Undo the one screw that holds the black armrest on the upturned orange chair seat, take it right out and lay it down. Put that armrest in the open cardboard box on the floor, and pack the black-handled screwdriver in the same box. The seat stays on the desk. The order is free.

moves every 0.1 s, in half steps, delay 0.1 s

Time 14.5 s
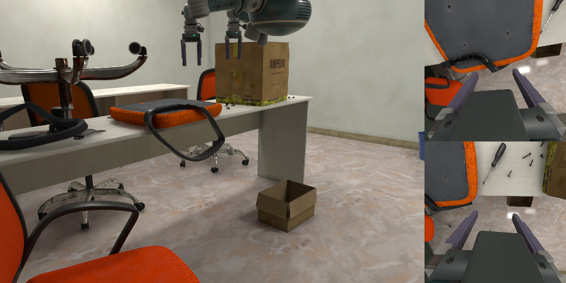C515 R529507722500600500574500567080e575457751 L475514665500600500575500567080e486455611

hold
R500504500 L500504500
R500512500e500512500 L500512500e500512500
R500526500e500526500 L500526500e500526500
R500538500e500540500 L500538500e500540500
R500548500e500546500 L500548500e500546500
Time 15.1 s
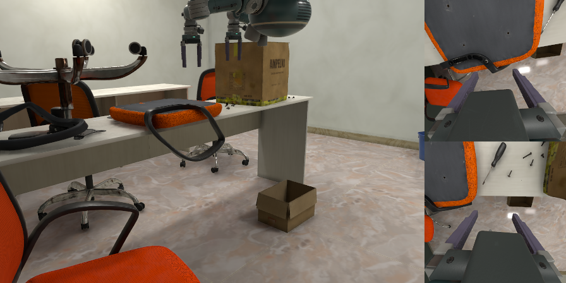C515 R528511722500600500574500567080e575461751 L475517665500600500575500567080e486459611

R500556500e502552499 L500556500e500550500
R500552500e500548500 L502552499e500548500
R500548500e500548500 L500548500e500546500
R500546500e500548500 L500546500e500546500
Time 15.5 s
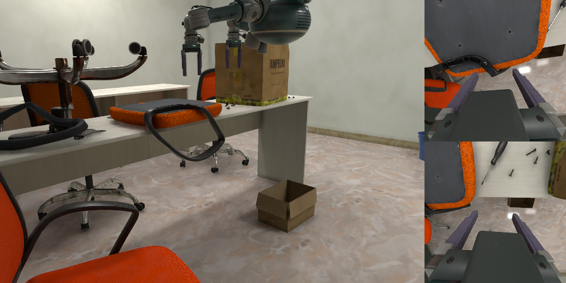C515 R528521722500600500574500567080e576471751 L475527665500600500575500567080e486469611

R502548499e500548500 L500548500e500546500
R500546500e500546500 L500546500e500546500
R500544500e500544500 L500544500e500546500
R500544500e500544500 L500544500e500546500
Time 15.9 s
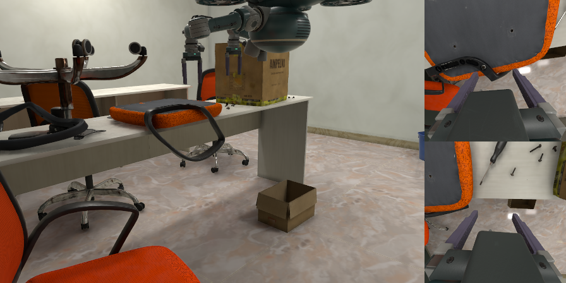C515 R529531722500600500574500567080e576480751 L475537665500600500575500567080e486478611

R500546500e500546500 L500546500e500546500
R500548500e500548500 L500548500e500548500
R500548500e500548500 L500546500e500548500
R500546500e500546500 L500546500e500548500
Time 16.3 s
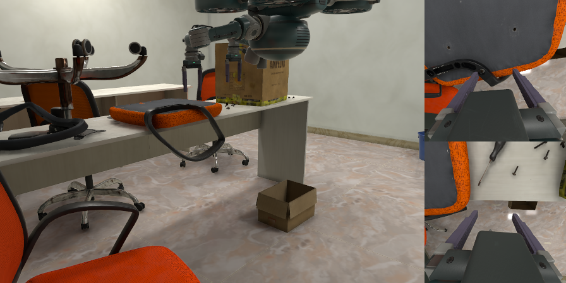C515 R529540722500600500574500567080e576490751 L475546665500600500575500567080e486487611

R500544500e500544500 L500544500e500544500
R500536500e500540500 L500538500e500540500
R500524500e498532501 L500526500e500534500
R500510500
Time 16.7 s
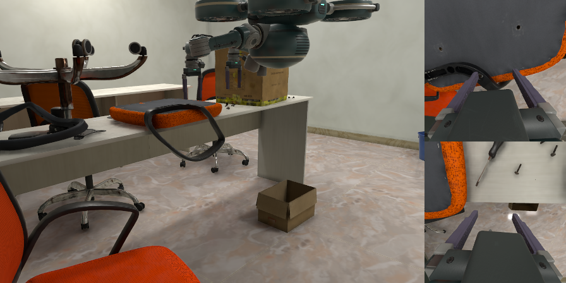C515 R529548722500600500574500567080e576498751 L475555665500600500575500567080e486496611

hold
hold
hold
hold
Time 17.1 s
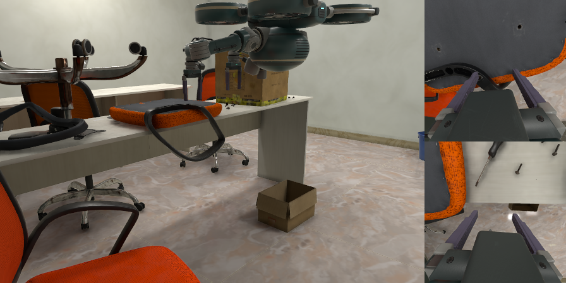C515 R529549722500600500574500567080e575498751 L475555665500600500575500567080e486496611

hold
R489508505505506502460 L502496508504506500468
R476516511509512505460 L503492516508514498500
R462526517515518509460 L505486524513524499500
R452532524520524511460 L505482531514530498500
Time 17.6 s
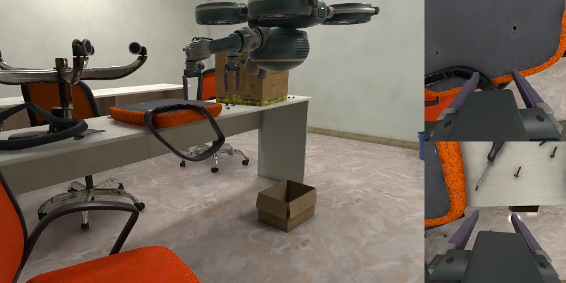C515 R525552724497600506579499561066e574499749 L475554668501600505580496560067e486496611

R446536527524526513462 L508480536519534498500
R444538528525528515500 L509480538519534498500
R443538530525528515500 L510478537519536498500
R443538530525530515500 L509478538518536496500
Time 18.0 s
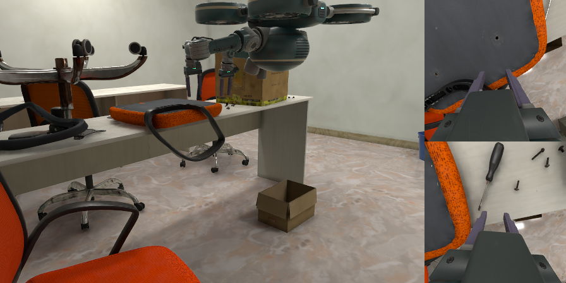C515 R514559729492597523589497545030e568501742 L477549675505599516592489538048e486496611

R446534527524528513500 L509478538520536495500
R453532522521524512500 L510478537520534495500
R463524519518518510500 L512478536521534497500
R474516514512514508500 L510478537519536498500
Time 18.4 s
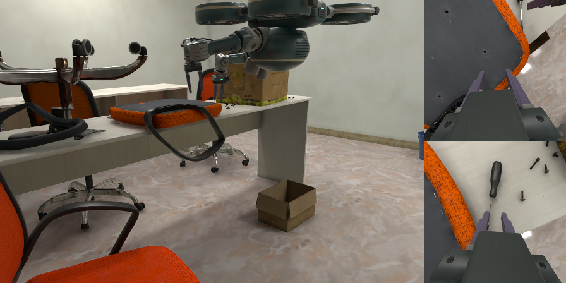C515 R504565734490592538596499529028e562503732 L479545682513595527598483513048e485497613

R486508508 L510476537519536498500
L510476537519536498500
L512478536521534497500
L511478534518534496500
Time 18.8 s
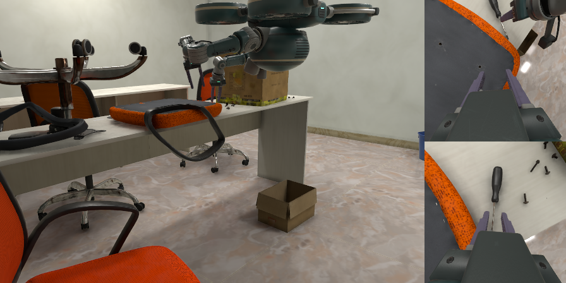C515 R503566735489591541597500526028e561503730 L481540690522591535597482487048e484500617

L511476534518536496500
L510476535519536498500
L511478533519534498500
L511482528517530499500
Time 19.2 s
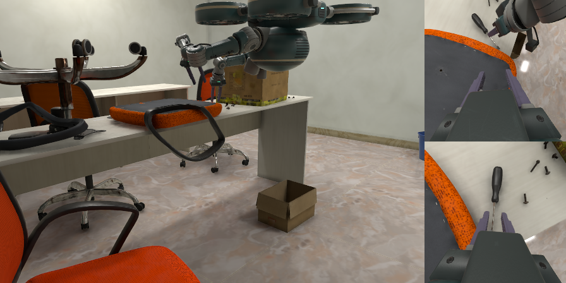C515 R503566735489591541597500526028e561503730 L483536696533586540591483461048e483503624

L508484523514522498500
L505490515508514498500
L502494508504508498500
hold
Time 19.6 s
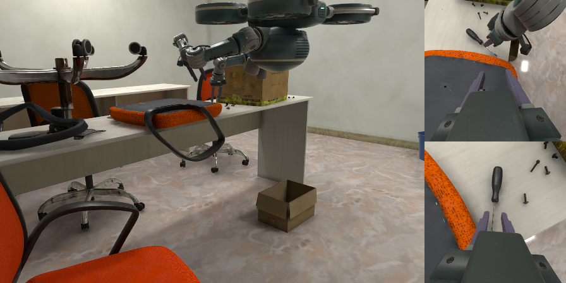C515 R503566735489591541597500526028e561503730 L485533700539582541585485449048e482504628

hold
hold
R498516501
R497534503
R496548506
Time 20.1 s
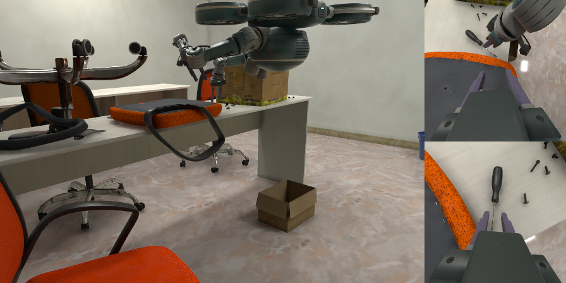C515 R502568735489591540597500526028e561505729 L485533700539582541585485449048e482504628

R496550506
R496546506
R495538504
R497522503
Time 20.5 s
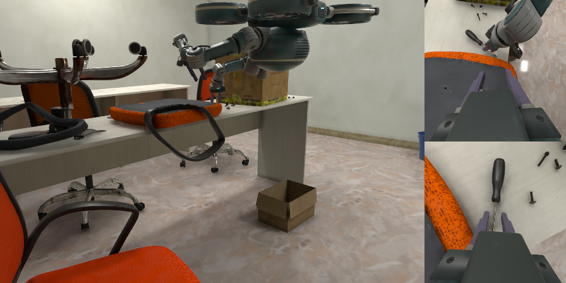C515 R502578737489591541597500526028e560509724 L485533700539582541585485449048e482504628

hold
hold
R500500500501500502472
hold
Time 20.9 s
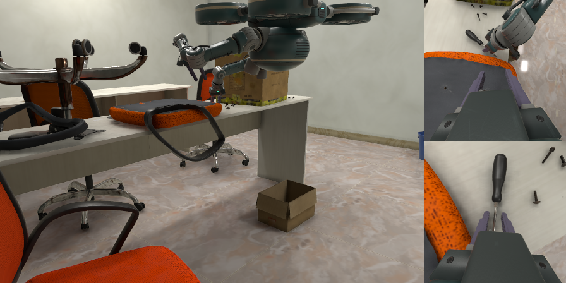C515 R502580737489591541597500526028e560509723 L485533700539582541585485449048e482504628

hold
hold
hold
hold
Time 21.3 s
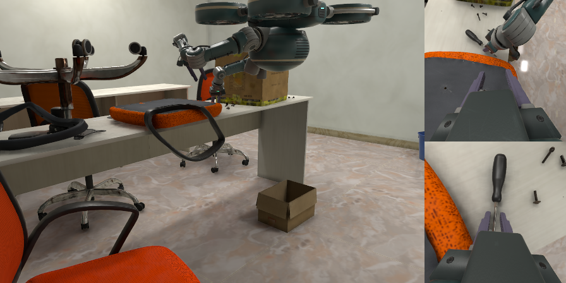C515 R502580737489591541597500526013e561509724 L485533700539582541585485449048e482504628

hold
hold
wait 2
R500496500 L500498500
R500488500e497482497 L500488500e499486498
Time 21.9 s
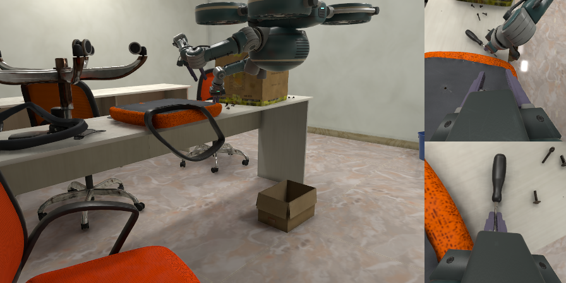C515 R502580737489591541597500526005e561509724 L485533700539582541585485449048e482504628

R498474501e496468495 L500474500e499472498
R498458501e496456495 L500460500e499456498
R500448500e498452501 L500450500e499452498
R501438502e501444506 L500438500e498446501
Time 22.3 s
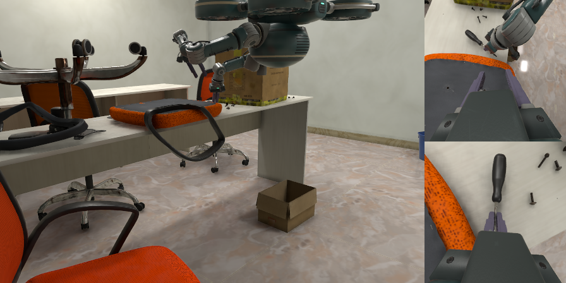C515 R502572737489591541597500526005e560501724 L485526700539582541585485449048e482496628

R500436500e499444507 L500438500e498446501
R500444500e498448501 L500446500e498448501
R500448500e499450498 L500450500e500450500
R500454500502500499500e498452496 L498454501e500452500
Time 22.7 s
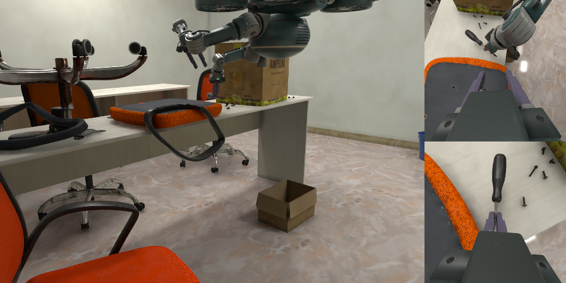C515 R502560737489591541597500526005e560491725 L485514700539582541585485449048e482486628

R500454500e499454498 L500456500e500454500
R500456500e499456498 L500456500e499456498
R500456500e500456500 L500456500e500458500
R500458500e500458500 L498458501e500458500
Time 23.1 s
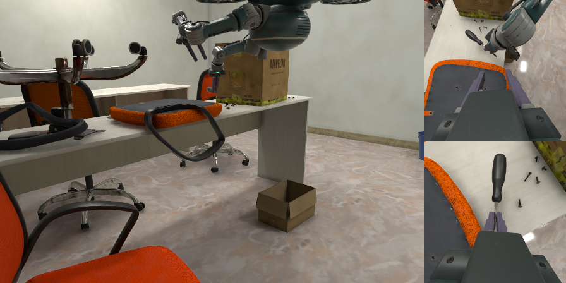C515 R502552737489591541597500526005e560482724 L485505700539582541585485449048e482477628

R498456501e500458500 L500458500e500458500
R501462502e501462497 L500462500e502460499
R501466502e499460494 L500466500e503460497
R500476500e500466491 L500476500e503466497
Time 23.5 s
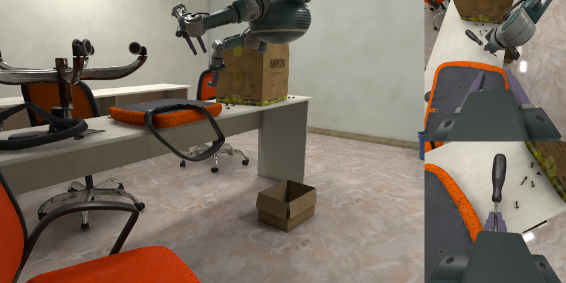C515 R502544737489591541597500526005e560473724 L485497700539582541585485449048e482468628

R500486500 L500488500
hold
hold
R498498501
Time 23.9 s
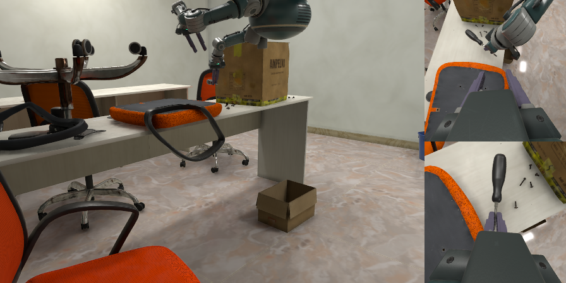C515 R502542737489591541597500526005e560471723 L485496700539582541585485449048e482466628

hold
hold
R500496500502494504500
R500492500503486507500
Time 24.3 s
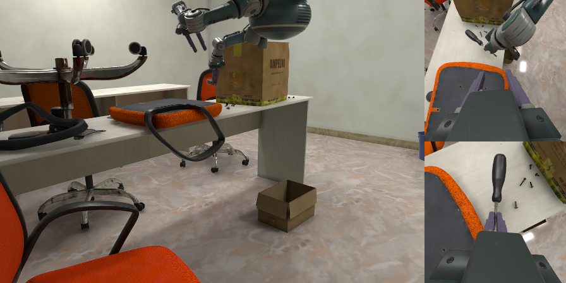C515 R502542737488590541596501527005e561471724 L485496700539582541585485449048e482466628

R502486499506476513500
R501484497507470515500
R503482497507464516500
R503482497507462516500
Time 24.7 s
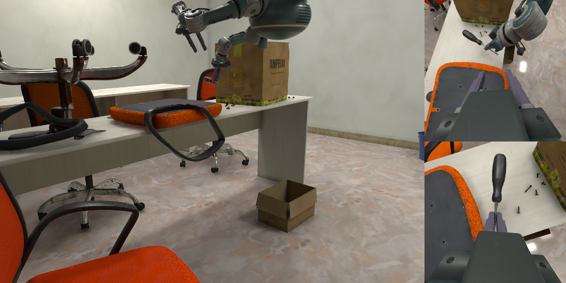C515 R502539736471587541589508546005e567472736 L485496700539582541585485449048e482466628

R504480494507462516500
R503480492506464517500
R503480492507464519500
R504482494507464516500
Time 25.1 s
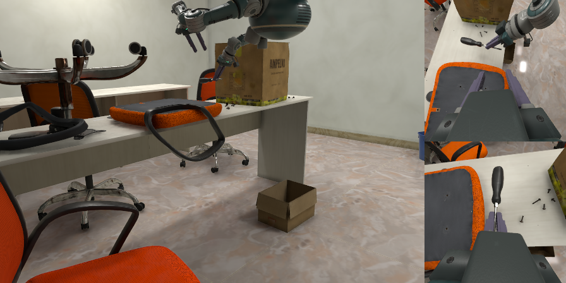C515 R503535735451580535573516567005e575471746 L485496700539582541585485449048e482466628

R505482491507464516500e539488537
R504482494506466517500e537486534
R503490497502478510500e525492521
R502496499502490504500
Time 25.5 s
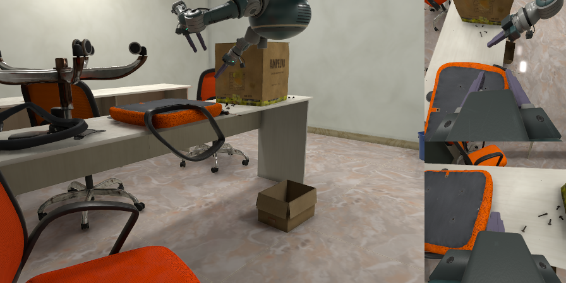C515 R504532734437573525554519582000e582469752 L485496700539582541585485449048e482466628

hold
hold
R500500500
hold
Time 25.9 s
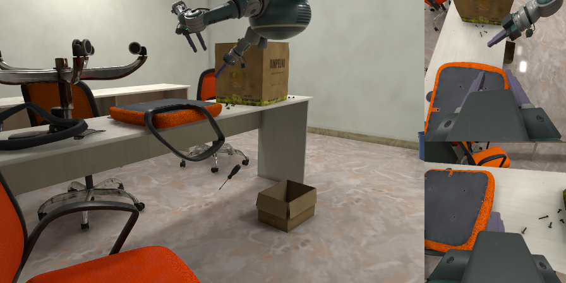C515 R504532734436573525554519582000e582469752 L485496700539582541585485449048e482466628

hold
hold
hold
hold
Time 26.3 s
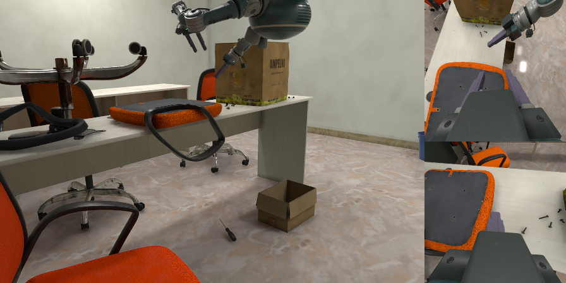C515 R504532734436573525554519582000e582469752 L485496700539582541585485449048e482466628

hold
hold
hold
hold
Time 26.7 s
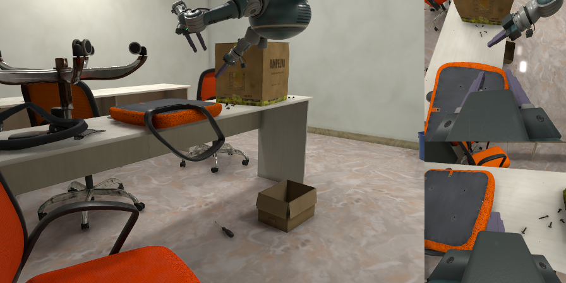C515 R504532734436573525554519582000e582469752 L485496700539582541585485449048e482466628

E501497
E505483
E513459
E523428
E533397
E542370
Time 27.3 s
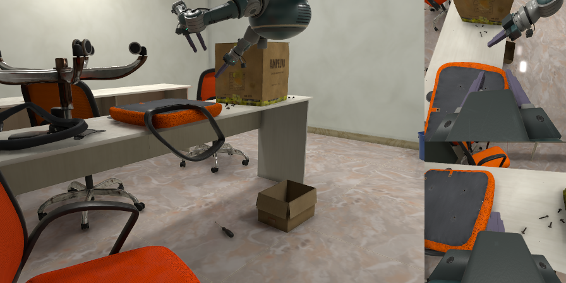C515 R504532734436573525554519582000e582469752 L485496700539582541585485449048e482466628

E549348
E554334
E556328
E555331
